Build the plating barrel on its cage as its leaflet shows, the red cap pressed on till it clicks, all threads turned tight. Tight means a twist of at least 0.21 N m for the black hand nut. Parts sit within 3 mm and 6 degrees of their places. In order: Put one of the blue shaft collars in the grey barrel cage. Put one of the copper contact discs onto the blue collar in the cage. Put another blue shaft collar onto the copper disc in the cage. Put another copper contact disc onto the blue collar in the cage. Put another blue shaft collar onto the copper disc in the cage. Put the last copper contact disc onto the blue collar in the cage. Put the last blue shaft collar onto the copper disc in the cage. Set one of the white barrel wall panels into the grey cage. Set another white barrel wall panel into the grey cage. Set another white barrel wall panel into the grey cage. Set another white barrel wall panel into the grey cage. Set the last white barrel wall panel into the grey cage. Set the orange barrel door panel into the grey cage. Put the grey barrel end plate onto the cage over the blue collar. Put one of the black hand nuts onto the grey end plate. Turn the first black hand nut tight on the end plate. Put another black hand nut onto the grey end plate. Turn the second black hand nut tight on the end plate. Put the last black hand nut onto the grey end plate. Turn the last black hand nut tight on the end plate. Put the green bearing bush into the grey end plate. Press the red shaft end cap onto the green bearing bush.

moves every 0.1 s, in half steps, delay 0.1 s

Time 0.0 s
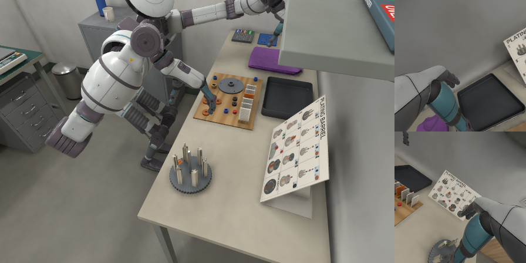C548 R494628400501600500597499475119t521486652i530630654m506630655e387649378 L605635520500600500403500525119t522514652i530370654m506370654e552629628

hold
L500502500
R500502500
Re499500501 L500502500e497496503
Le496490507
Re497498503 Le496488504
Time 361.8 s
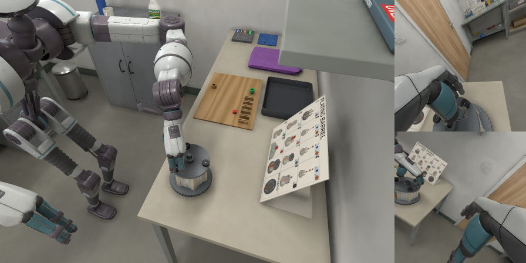C548 R413628297501600500597499475119t521486652i530630654m506630655e302647284 L480668367499600501458499591033t522469654i534416655m509416654e469612505

L497500497500420497500e503498458
L497500497501410499500
L497498497501402499500e499500414
L497500497503406497500
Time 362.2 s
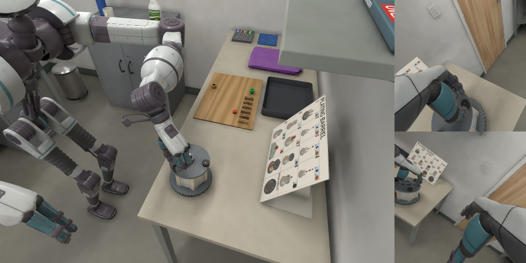C548 R413628297501600500597499475119t521486652i530630654m506630655e302647284 L479668367498600499413499549032t522468654i534416655m509416654e469613494

L500500497504420496500e493502414
L499510499503440497500
L499514499503460497500t500498500i500502500m500501500
L500524500503478497500t500494500i500505500m500505500
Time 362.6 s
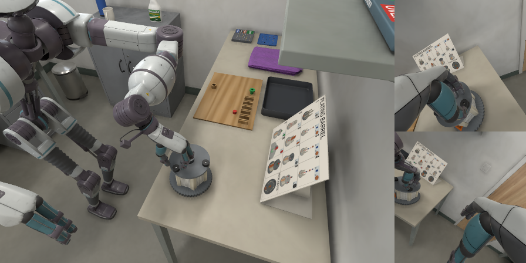C548 R413628297501600500597499475119t521486652i530630654m506630655e302647284 L479670366499600499400499498032t522468654i534416655m509416654e468616480

L501528501501492499500t499491500i500508500m500508500
L500522500t499494500i500505500m500510500
Lt500495500i500505500m500505500
Lt501493498i499503499m500501499
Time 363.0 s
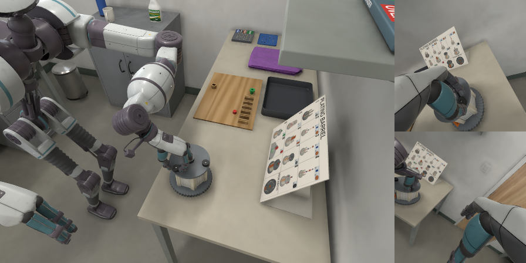C548 R413628297501600500597499475119t521486652i530630654m506630655e302647284 L479674367500600500400500491020t521463654i534422655m509423655e468618479

Lt502480493i498508497m499507496
Lt502478493i498509497m499509496
Lt500493498i500504499m500504499
Lt500503501i501500501m501500501
L501500501i500499501m501499501
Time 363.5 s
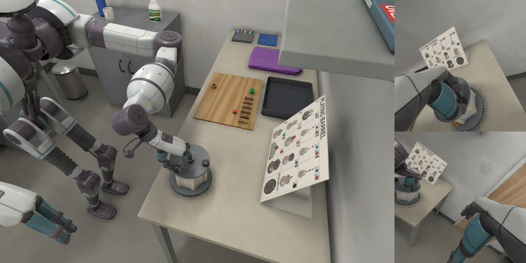C548 R413628297501600500597499475119t521486652i530630654m506630655e302647284 L479674366500600500400500491019t522462653i534422655m509422655e468618479

Lt500503501i500499500
Li500498500m500499500
Lt500503500i500497500m500497500
Lt500505500i500494500m500493500
Lt500505499m500493499
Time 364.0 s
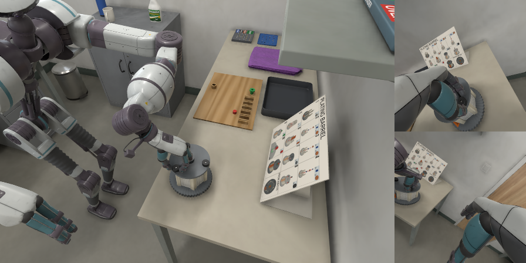C548 R413628297501600500597499475119t521486652i530630654m506630655e302647284 L479674367500600500400500491026t522466654i534419655m509420655e468618479

Lt500502499m500497499
Li500500499
hold
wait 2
L500498500e501492499
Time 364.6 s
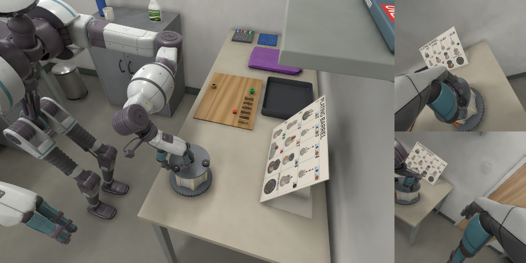C548 R413628297501600500597499475119t521486652i530630654m506630655e302647284 L479674367500600500400500491032t522469653i534416654m509415654e468618479

L500494500
L499486499
L500478500
L500472500
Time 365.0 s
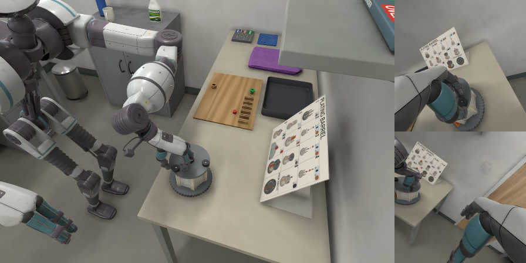C548 R413628297501600500597499475119t521486652i530630654m506630655e302647284 L479672366500600500400500491032t522469653i534416654m509415654e468616479

L500480500
hold
hold
hold
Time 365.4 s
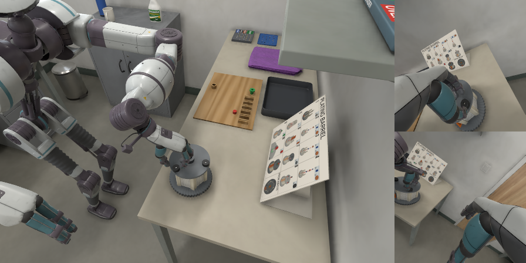C548 R413628297501600500597499475119t521486652i530630654m506630655e302647284 L479668366500600500400500491032t522469653i534416654m509415654e468615479

hold
L501514499
L503526500
L501532501e499510499
L500528500
